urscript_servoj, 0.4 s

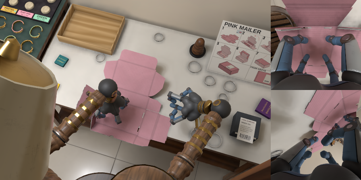R joints 31 11 -12 77 47 -94 -97, 619 -243 911, 14 69 -71, 14 69 71, 15, tips 0 0 178, 34 0 132, 0 34 132, -34 0 132. L joints -19 4 -7 89 0 -93 -111, 522 38 852, 0 1 -100, 72 69 0, 88, tips 0 58 179, 50 0 179, 0 -49 179, -51 0 179. Torso joints 623. Base. Camera 54 -245 2301, 39 13 -91, 30 -95 -1
servoj([0.5472, 0.1897, -0.2102, 1.3499, 0.8176, -1.6479, -1.7011]) # right
rq_move(236) # right
set_thumb([0.000, 0.000, 0.178]) # right
set_index([0.034, 0.000, 0.132]) # right
set_middle([0.000, 0.034, 0.132]) # right
set_ring([-0.034, 0.000, 0.132]) # right
servoj([-0.3269, 0.0641, -0.1142, 1.5550, 0.0024, -1.6216, -1.9356]) # left
rq_move(140) # left
set_thumb([0.000, 0.058, 0.179]) # left
set_index([0.050, 0.000, 0.179]) # left
set_middle([0.000, -0.049, 0.179]) # left
set_ring([-0.051, 0.000, 0.179]) # left
set_torso([0.623])
set_base([0.000, 0.000, 0.0000])

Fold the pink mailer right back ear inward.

servoj([0.5146, 0.2325, -0.2184, 1.1944, 0.8306, -1.5445, -1.7575]) # right
rq_move(235) # right
set_middle([0.000, 0.035, 0.132]) # right
servoj([-0.3273, 0.0743, -0.1169, 1.4729, 0.0039, -1.5473, -1.9326]) # left
rq_move(156) # left
set_thumb([0.000, 0.048, 0.179]) # left
set_index([0.045, 0.000, 0.178]) # left
set_middle([0.000, -0.045, 0.178]) # left
set_ring([-0.046, 0.000, 0.179]) # left
set_base([0.000, 0.000, 0.0004])
